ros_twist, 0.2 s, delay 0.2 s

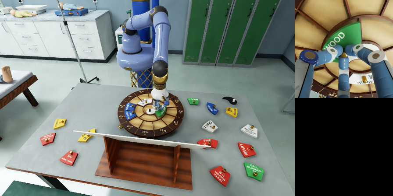R 494 362 55, -2 0 -100, 13 -99 -1, 7, tips 0 -11 146, 9 5 146, -11 6 146. Base. Camera 1088 535 659, -70 -29 -65, -35 93 -3

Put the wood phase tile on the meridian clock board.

twist: {linear: {x: 0.007, y: 0.000, z: -0.028}, angular: {x: 0.09, y: 0.00, z: 0.04}}
gripper: {position: 0.000}
thumb: {thumb_x: 0.000, thumb_y: 0.000, thumb_z: 0.000}
index: {index_x: 0.000, index_y: 0.000, index_z: 0.000}
middle: {middle_x: 0.000, middle_y: 0.000, middle_z: 0.000}
cmd_vel: {linear: {x: 0.000, y: 0.000}, angular: {z: 0.00}}
